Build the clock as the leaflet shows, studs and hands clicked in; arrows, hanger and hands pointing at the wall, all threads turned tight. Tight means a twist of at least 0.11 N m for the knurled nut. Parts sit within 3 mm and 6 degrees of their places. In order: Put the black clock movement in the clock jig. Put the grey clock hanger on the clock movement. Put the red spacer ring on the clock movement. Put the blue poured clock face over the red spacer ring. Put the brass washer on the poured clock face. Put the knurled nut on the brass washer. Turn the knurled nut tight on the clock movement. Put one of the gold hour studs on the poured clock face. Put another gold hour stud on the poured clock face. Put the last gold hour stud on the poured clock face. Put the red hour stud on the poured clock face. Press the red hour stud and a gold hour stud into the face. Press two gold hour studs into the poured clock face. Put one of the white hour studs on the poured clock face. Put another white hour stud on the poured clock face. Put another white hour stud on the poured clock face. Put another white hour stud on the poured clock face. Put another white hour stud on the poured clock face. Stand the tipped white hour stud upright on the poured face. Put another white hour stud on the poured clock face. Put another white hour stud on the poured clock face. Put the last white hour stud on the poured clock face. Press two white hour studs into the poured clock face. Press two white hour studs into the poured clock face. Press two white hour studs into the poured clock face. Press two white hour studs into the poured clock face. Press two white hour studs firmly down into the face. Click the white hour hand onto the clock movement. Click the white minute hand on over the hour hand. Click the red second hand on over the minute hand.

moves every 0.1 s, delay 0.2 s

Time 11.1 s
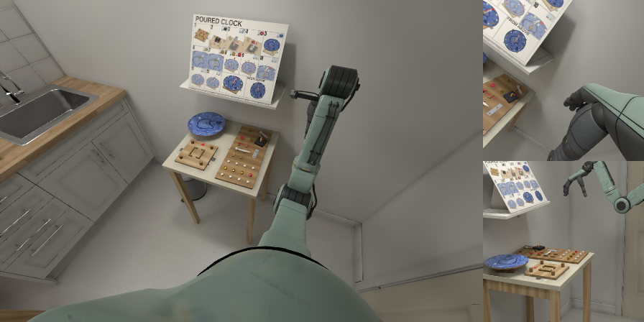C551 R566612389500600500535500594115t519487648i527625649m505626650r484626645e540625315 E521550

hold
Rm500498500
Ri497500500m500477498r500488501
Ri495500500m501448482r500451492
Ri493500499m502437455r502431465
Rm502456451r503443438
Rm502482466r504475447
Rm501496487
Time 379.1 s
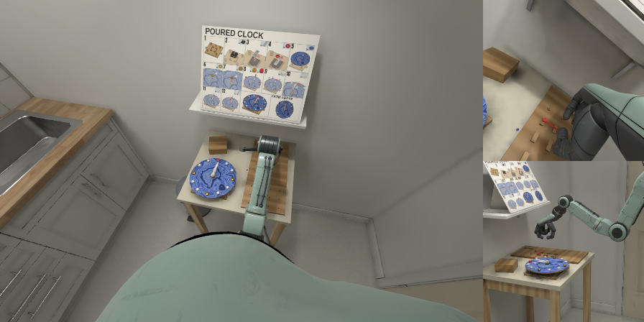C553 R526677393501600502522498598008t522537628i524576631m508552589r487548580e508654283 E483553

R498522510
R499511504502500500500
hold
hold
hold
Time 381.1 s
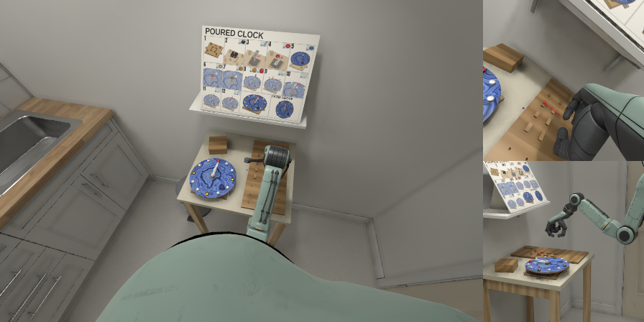C553 R531673375500600500520500598008t522537628i524576631m508552589r487548580e508658273 E483553

R488513549502501499500
R490527543
R492539529502500500500
R495534517503500500500
R497522509
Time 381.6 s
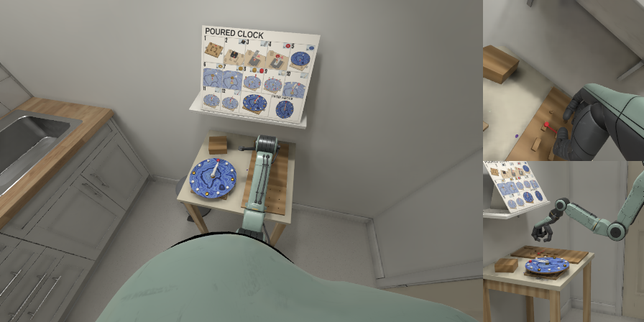C553 R526682396501600501521498598008t522537628i524576631m508552589r487548580e508654284 E483553

R499511504
hold
hold
hold
hold
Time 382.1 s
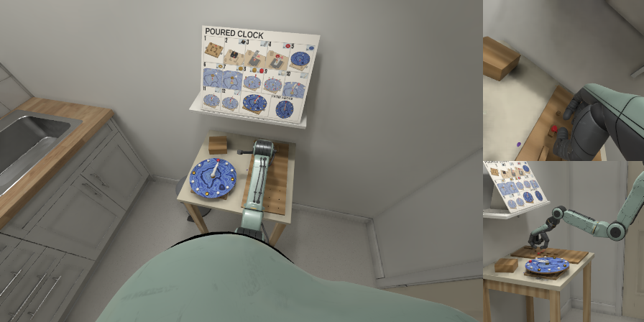C553 R524690400501600504521496598008t522537628i524576631m508552589r487548580e507653285 E483553

R502489495
R503476489
R505464479499500500500
R507459469498500500500
R510470458497499501500
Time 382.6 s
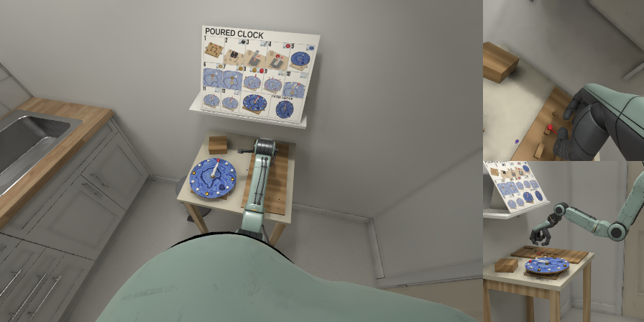C553 R525683397501600504521496598008t522537628i524576631m508552589r487548580e507654284 E483553

R511488453497499501500
R509498462497499501500
R506500476
R503500489
hold
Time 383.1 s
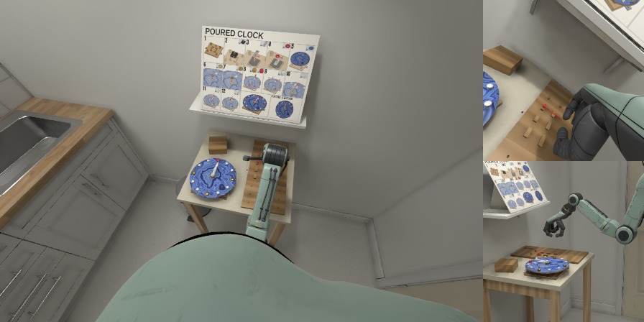C553 R530673377500600501520499598008t522537628i524576631m508552589r487548580e508658274 E483553

hold
R497500511
R494501525501501500500
R491506540502501499500
R488513548
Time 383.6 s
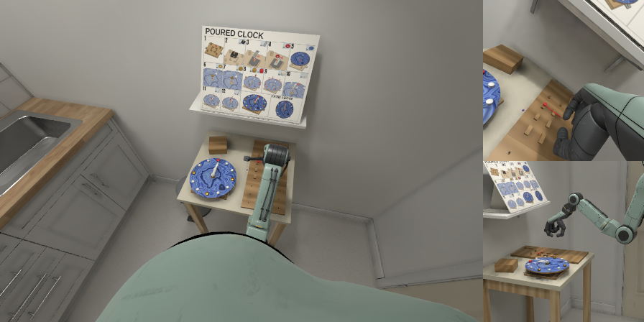C553 R530673378500600500520500598008t522537628i524576631m508552589r487548580e508658274 E483553

R489527542502500499500
R492539530
R496534517502501500500
R498522509
R499511504
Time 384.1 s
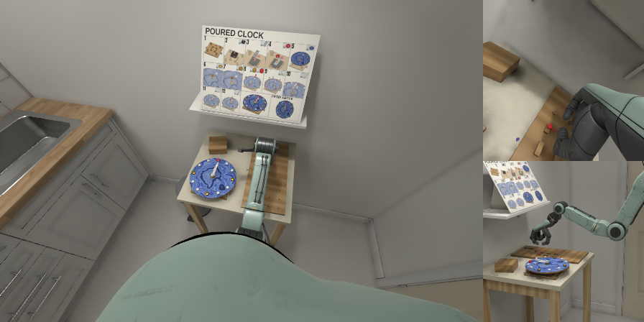C553 R525687399501600502521498598008t522537628i524576631m508552589r487548580e507653285 E483553

hold
R500500500501500500500
hold
R500498499
R501489495
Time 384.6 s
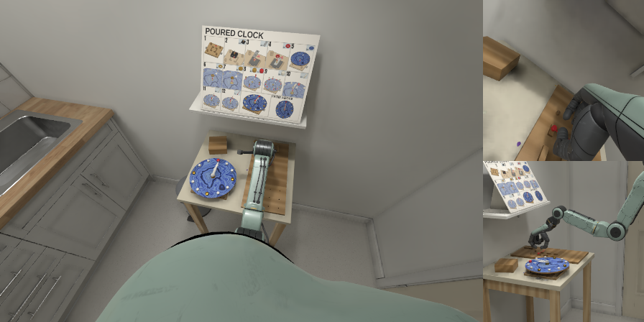C553 R524690400501600504522496598008t522537628i524576631m508552589r487548580e507653285 E483553

R502478489
R505465479499499500500
R508458470498499500500
R510470459
R511488453497499501500
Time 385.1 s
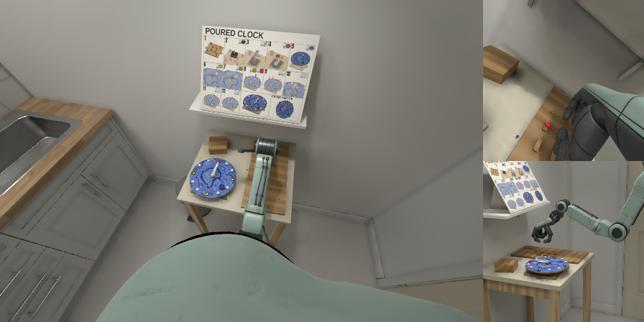C553 R526678393501600504521496598008t522537628i524576631m508552589r487548580e508654283 E483553

R509498462
R506500476
R503501489498500500500
hold
hold
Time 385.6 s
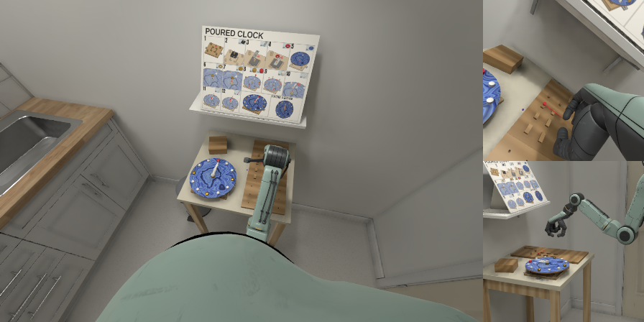C553 R531673375500600501520499598008t522537628i524576631m508552589r487548580e508658273 E483553

hold
R497500511
R494501524501500500500
R491505540502501500500
R489513549502501499500
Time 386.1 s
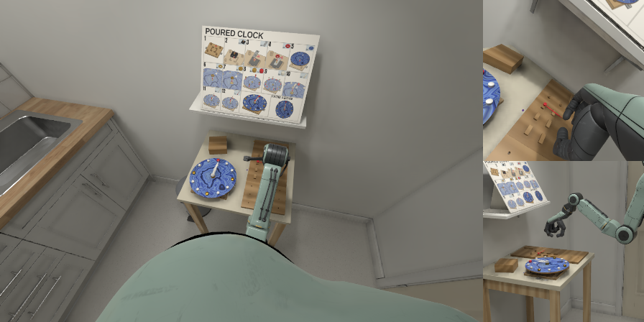C553 R530673379500600500520500598008t522537628i524576631m508552589r487548580e508658274 E483553

R489527542502501499500
R492539530
R495534517502501500500
R497522509
R499511504502500500500
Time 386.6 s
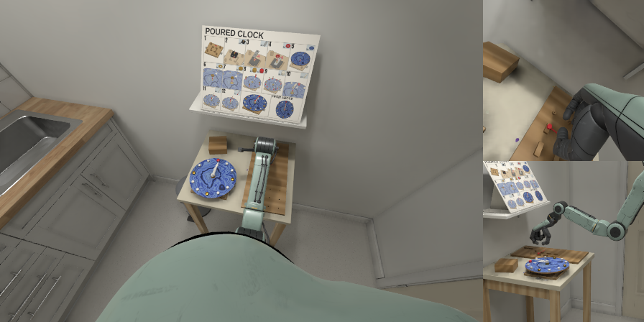C553 R525686398501600502522498598008t522537628i524576631m508552589r487548580e508653285 E483553

hold
hold
hold
hold
R498508501
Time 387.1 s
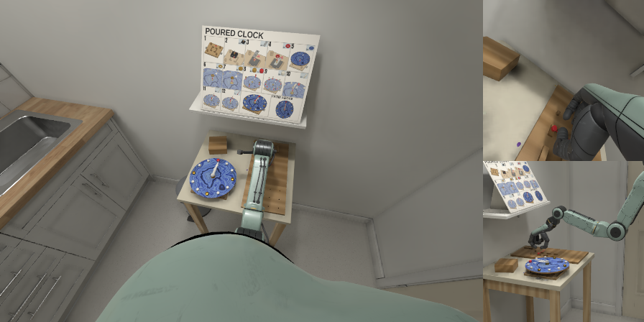C553 R524690400501600504522496597008t522537628i524576631m508552589r487548580e507653285 E483553

R496517502
R496518501
R498514501
R499508500
hold
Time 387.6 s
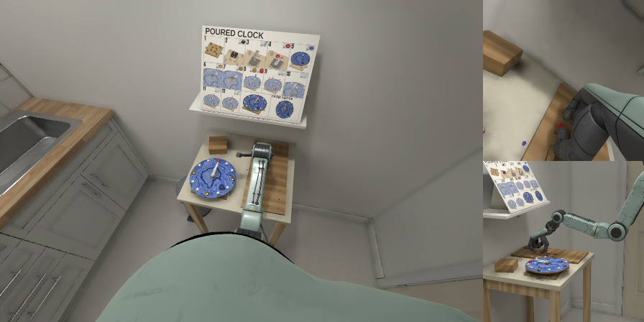C553 R523696401501600503522496597008t522537628i524576631m508552589r487548580e507654284 E483553

hold
hold
Rt500503500i500496500
Rt500505500i500495500
Ri500495500
Ri501495500
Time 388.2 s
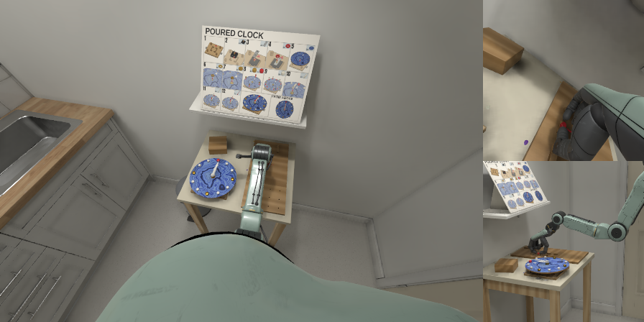C553 R523698401501600504522496597005t522538629i524574631m508552589r487548580e506654284 E483553

Rt501502500i501495500
Rt500503500i500495500
Rt500500499i500499499
Rt500502498i500497497m500500498r500500497
Rt501504497i501495496m500500496r500500496
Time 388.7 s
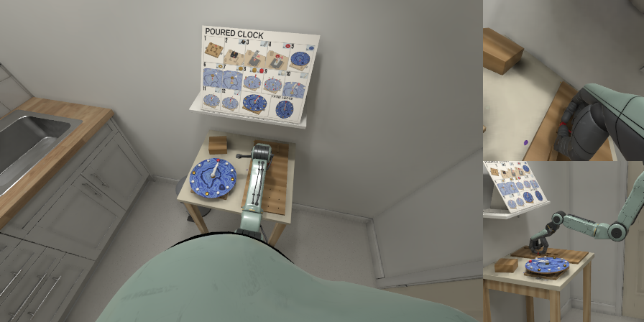C553 R523698401501600504522496597000t522542629i524568632m508552589r487548580e506654284 E483553

Ri501496498
R500498500t501506498i501495498m500500496r500500496
R500496500m500500496
R495492498500496500500m500500496r500500497
R487486494500490499500i501494497m500500496r500501497
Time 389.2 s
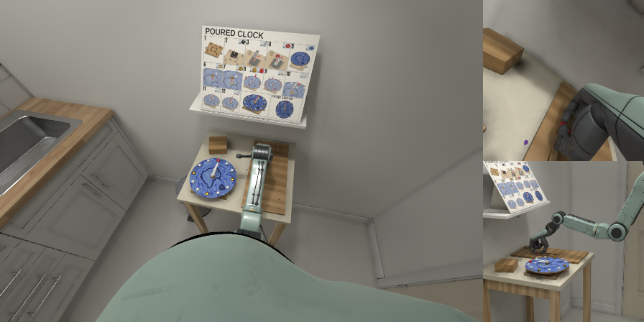C553 R523697401501600504522496597000t522542628i525567631m508553584r487548574e506654284 E483553

R477479490500482499500
R467474486500475500500m500500496r500501497
R462474483500471500500
R460478482500469500500m500501497r500501498
R459485483499468500500
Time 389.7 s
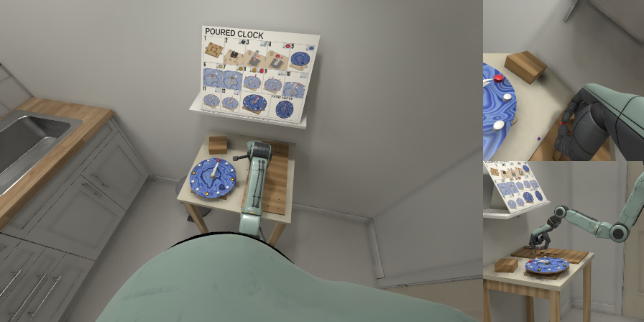C553 R511687396501600505491495600000t522542628i525567631m508553578r487550570e506655282 E483553

R459492483499468500500m500501499r500502498
R460496483499469500500
R461499483499469500500
R460500483500469501500
R458500482500469501500
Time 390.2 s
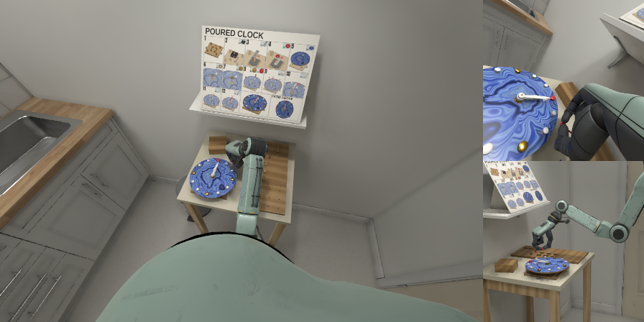C553 R489681386500600505437496578000t522542628i525567631m508554576r487552567e504655282 E483553

R459500482499469500500
R462500484499472500500
R470500487500478501500
R480501491500485501500
R489500495499491501500
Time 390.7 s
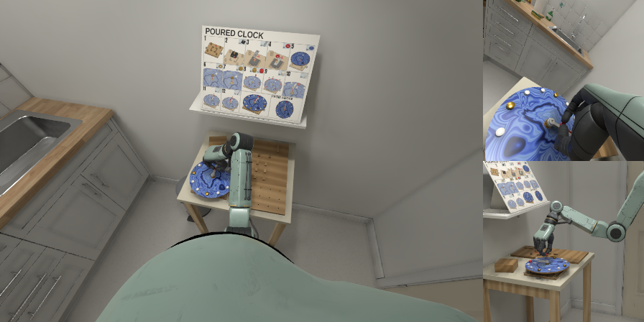C553 R468681376498600505406497533000t522542628i525567631m508554576r487552567e500653287 E483553

hold
hold
hold
R503508500500498500500
R505515499500496500500
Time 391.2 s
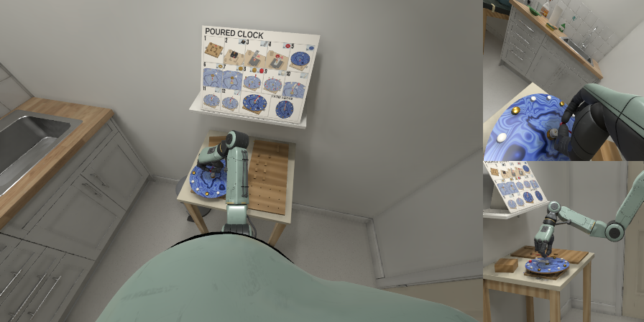C553 R464681374497600504403496522000t522542628i525567631m508554576r487552567e498652289 E483553

R504514499
R501508500
R500504500
hold
hold
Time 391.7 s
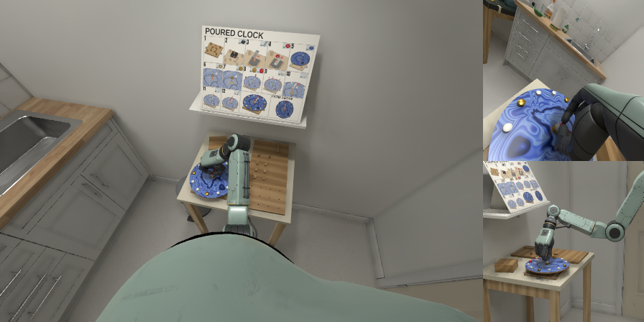C553 R466687374497600504402496519000t522542628i525567631m508554576r487552567e499652288 E483553

hold
R500501500
R500505500
R500509500
R500511500
R500512499
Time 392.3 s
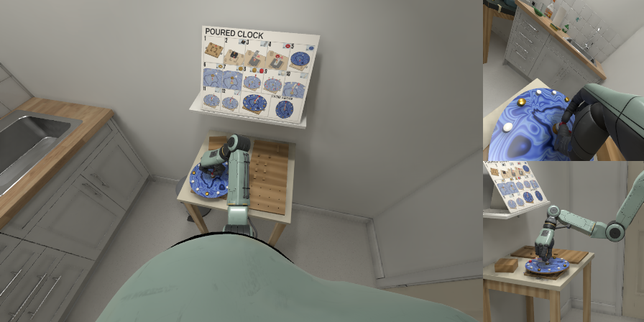C553 R466687374497600504402496519000t522542628i525567630m508554576r487552567e499652288 E483553

R500512499
hold
hold
R500506499
R500502499
R500498499
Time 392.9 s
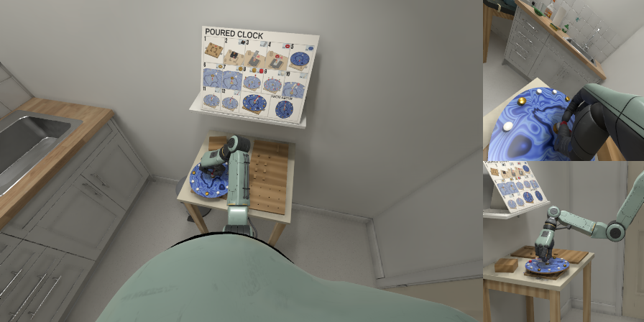C553 R465688375496600504402496519000t522542627i525567629m508554576r487552567e499653289 E483553

R500496499
R500496499
hold
R500498500
hold
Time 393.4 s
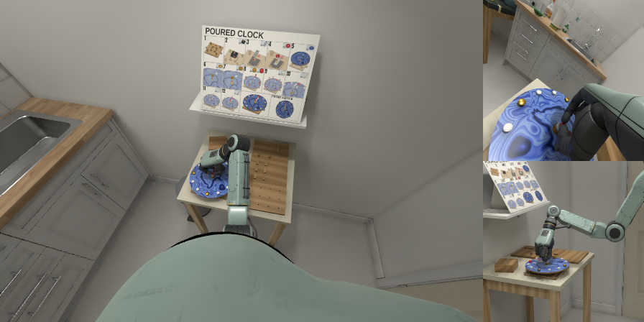C553 R466687374497600504402496519000t522542628i525567631m508554576r487552567e499652288 E483553

R500499500
hold
R500500500
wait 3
R500501500
R500504500
R500508500
R500512499
R500514499
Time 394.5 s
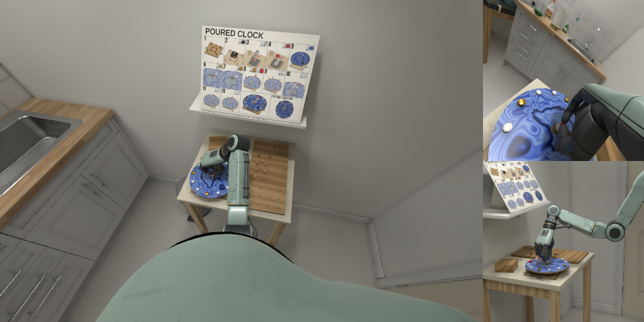C553 R466687374497600504402496519000t522542628i525567630m508554576r487552567e499652288 E483553

R500516499
R500518499
hold
hold
R500513499
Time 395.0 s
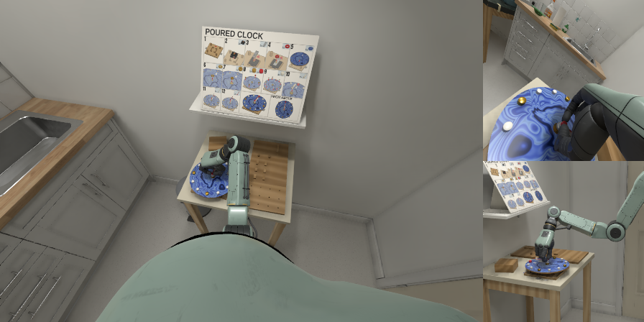C553 R465688375496600505402495519000t522542626i525567628m508554576r487552567e499653289 E483553

R500508499
R500504499
R500500499
R500497499
R500495499
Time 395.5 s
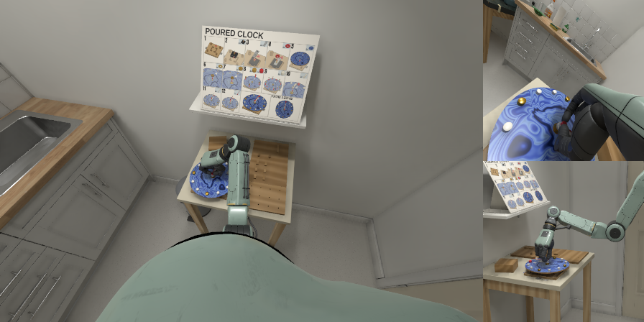C553 R466688374496600504402496519000t522542627i525567629m508554576r487552567e499652288 E483553

R500495499
hold
R500498500
hold
hold
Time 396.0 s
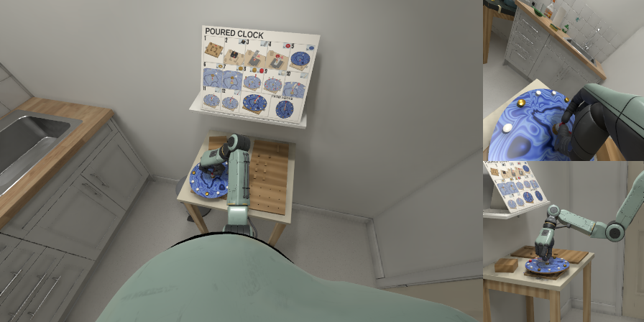C553 R466686374497600504402496519000t522542628i525567631m508554576r487552567e499652288 E483553

R500500500
R500501500
hold
hold
Rt500503499i500497499
Rt501500500i500499500
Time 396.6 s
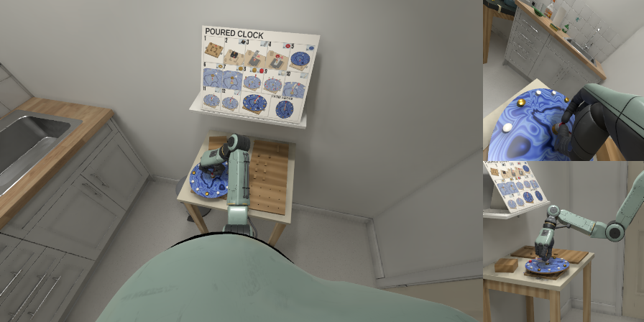C553 R466686374497600504402496519000t522542628i525567631m508554576r487552567e499652288 E483553

Rt500499500i500501500
hold
Rt500498500i500502500
Ri500502500
Rt500495500i499505500m500500501r500500501
Rt500492500i499509500m500499506r500498505
Rt500490502i498511500m500498509r500499506
Rt500489502i499511500m500498509r500499506
Rt500489501i499511499m500500507r500499506
Rt500494499r500499505
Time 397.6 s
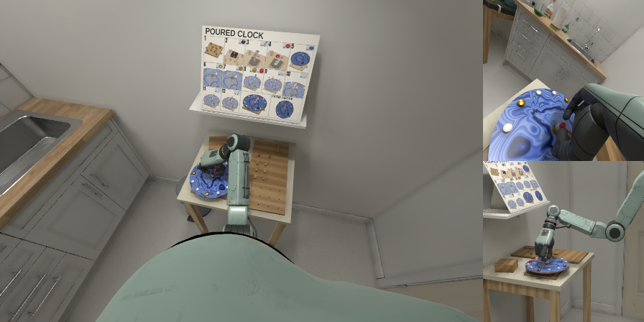C553 R466686374497600504402496519013t522533629i523578631m508552582r487550571e499652288 E483553

Rt500498499m499501503r500499504
Rt500501499
Rm500500501
hold
R500497500
R500494500r500500501
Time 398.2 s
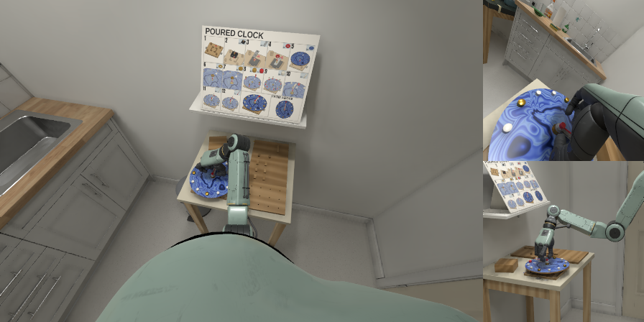C553 R466686374497600504402496519027t522524629i522589630m508553590r487549579e499652288 E483553

R502487498500503500500
R506478495500509500500
R510470491499517499500
R514464487498523499500
R518469485498527499500
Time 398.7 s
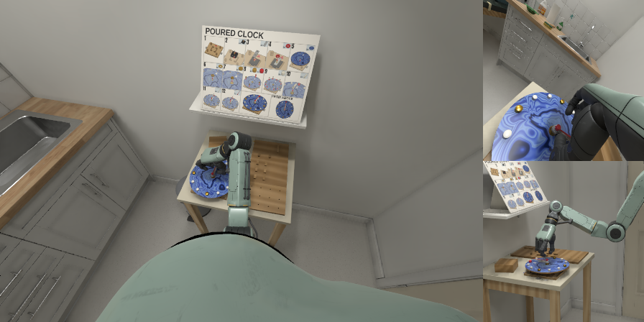C553 R468679372497600504404496529027t522524629i522589630m508552590r487549580e499653287 E483553

R520482483498529499500
R521494482498528500500
R520499483498526500500
R516500487498521500500
R511501491499513499500
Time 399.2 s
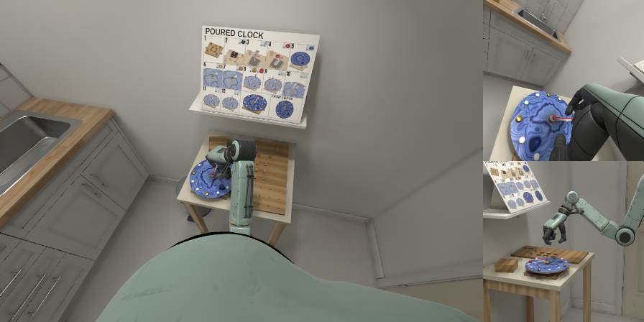C553 R478668364499600501431499572027t522524629i522589630m508552590r487549580e500658275 E483553

R506501495499507499500
hold
hold
hold
hold
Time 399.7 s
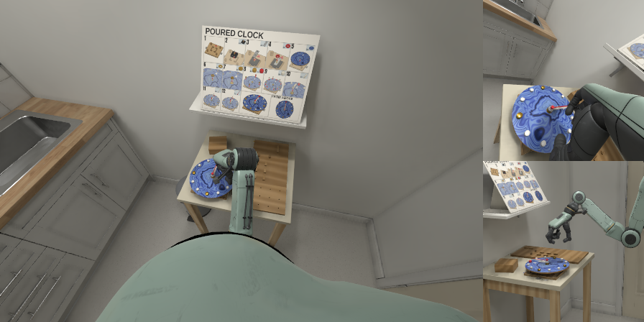C553 R482668360500600500445500584027t522524629i522589630m508552590r487549580e500660268 E483553

hold
hold
hold
hold
hold
